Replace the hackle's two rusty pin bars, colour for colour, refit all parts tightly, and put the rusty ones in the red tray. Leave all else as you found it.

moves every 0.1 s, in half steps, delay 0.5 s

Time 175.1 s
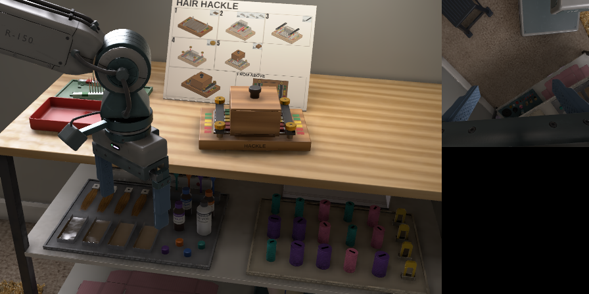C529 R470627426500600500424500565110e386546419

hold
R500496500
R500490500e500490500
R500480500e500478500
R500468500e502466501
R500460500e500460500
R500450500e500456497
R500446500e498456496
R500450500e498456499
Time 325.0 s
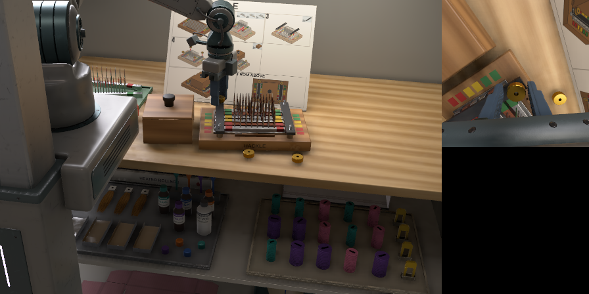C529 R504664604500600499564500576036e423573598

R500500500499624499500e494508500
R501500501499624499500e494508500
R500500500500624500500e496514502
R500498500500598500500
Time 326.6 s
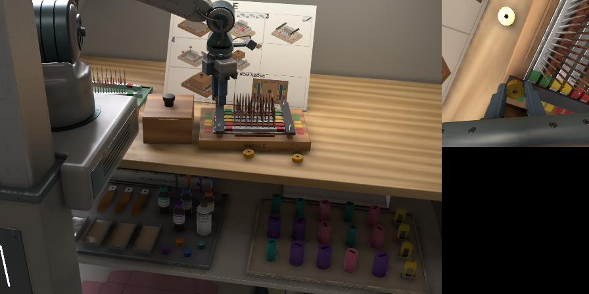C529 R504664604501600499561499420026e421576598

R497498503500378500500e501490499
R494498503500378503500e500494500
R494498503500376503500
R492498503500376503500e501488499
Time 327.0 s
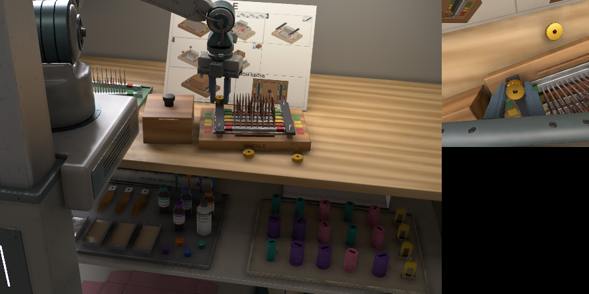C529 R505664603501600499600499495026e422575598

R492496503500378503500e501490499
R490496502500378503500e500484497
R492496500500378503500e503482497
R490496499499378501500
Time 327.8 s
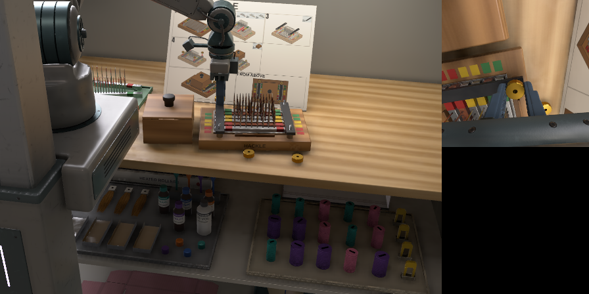C529 R506664604502600500486500599026e424571598

R493496496499378501500e510478495
R494498497499378501500e510482495
R496498496499378501500
R497498497499378501500e513480495
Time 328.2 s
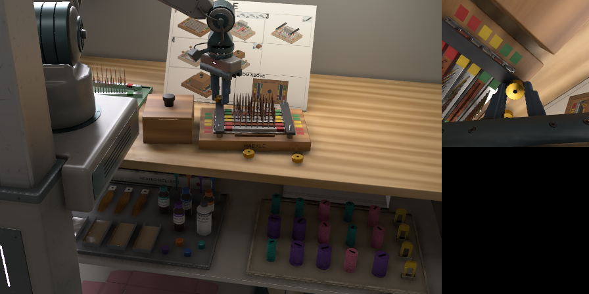C529 R505664604502600500421502561026e424568597

R497498497500378503500e513480495
R499500499499404501500
R499500499500452500500
R499500499500486500500
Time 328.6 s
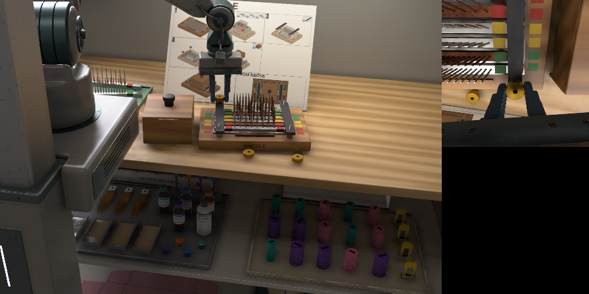C529 R505664604501600500405501467026e427563596

hold
hold
R500484500500504500500
R499470501500514500500
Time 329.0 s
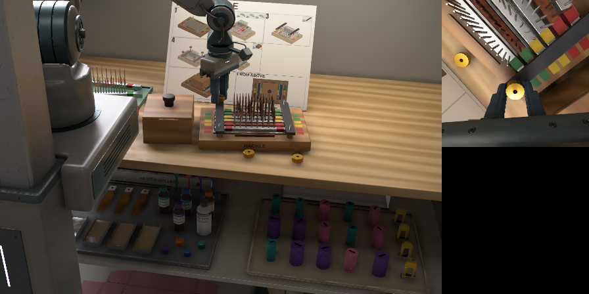C529 R505664604501600499443500418026e429560595

R491464513500540500500e477492498
R482474527500568500500e468508502
R474498542500580500500e466524507
R472524545500580500500e471540511
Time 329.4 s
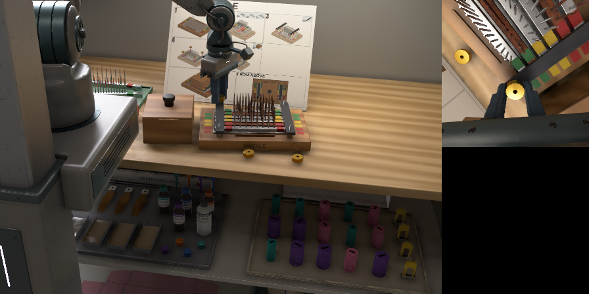C529 R505663604501600499444500417026e429559595

R474554539500584500500
R480570530500586500500
R489574517500574500500
R496566507500558500500e502550507
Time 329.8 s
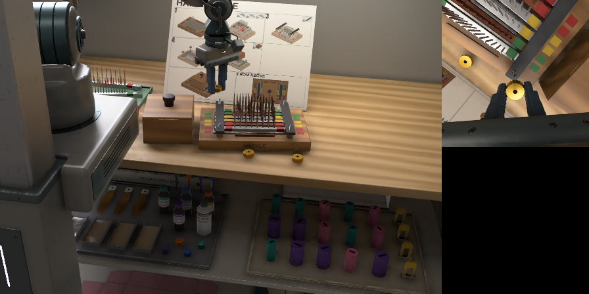C529 R502657608501600500420501440026e425559595

R499548501500534500500e506540505
R499528501e503524503
R500510500500502500500
hold
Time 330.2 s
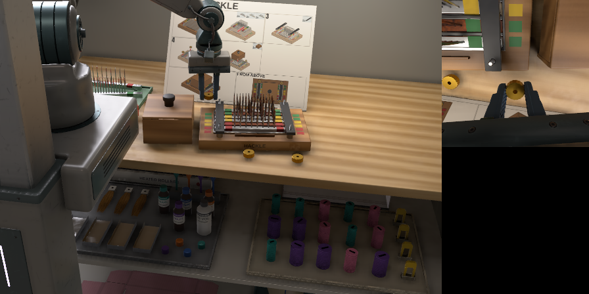C529 R497669615501600499400501496026e421568597

hold
hold
hold
R500500500500500500518
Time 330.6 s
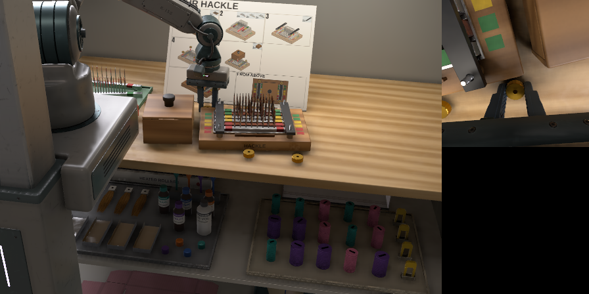C529 R497678616500600499401501516026e422576598

hold
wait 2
R500488500
R500468500
R503438491500496500500
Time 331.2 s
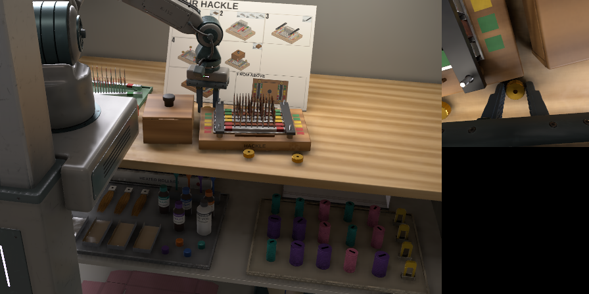C529 R497678616500600499401501516044e422577598

R505410477500490500500e487438491
R511404450500486500488e488430486
R518420416500484500500e498432484
R525446389500484500500e515448487
R529466379500486500500e528458488
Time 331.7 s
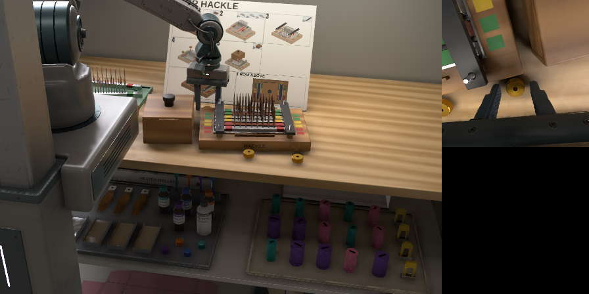C529 R497674616501600499401501516044e421572598

R525484392500490500500e534470490
R519492419499492501500e530482495
R510496452
R504498481
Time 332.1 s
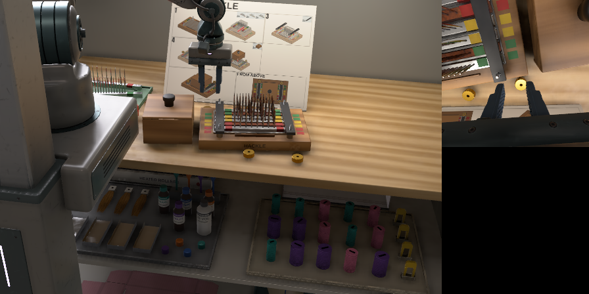C529 R500656603501600500400501506032e421558595

R501500496
hold
hold
hold
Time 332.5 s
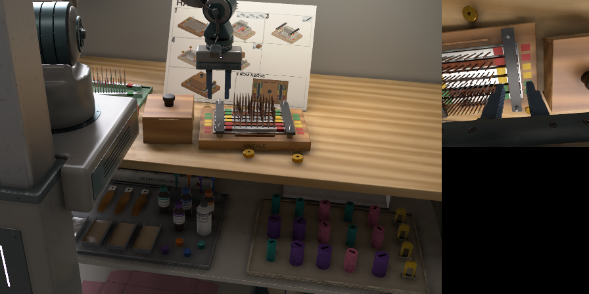C529 R504652583500600500400500499032e427554593

hold
hold
R501500501
hold
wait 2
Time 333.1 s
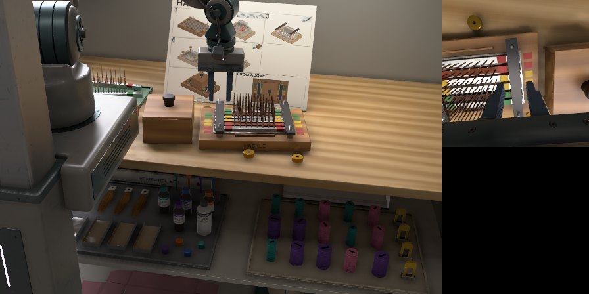C529 R505652581500600499400500499032e427554593

R500520503
R500544506501500499500
R500560506
R499562504e509540511
R499548501e507538510
R500530500
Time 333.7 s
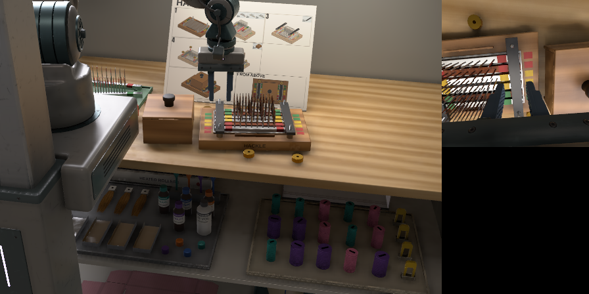C529 R505653582500600499400500499032e427554594

R500512500
R500504500
hold
R500500500500500500468
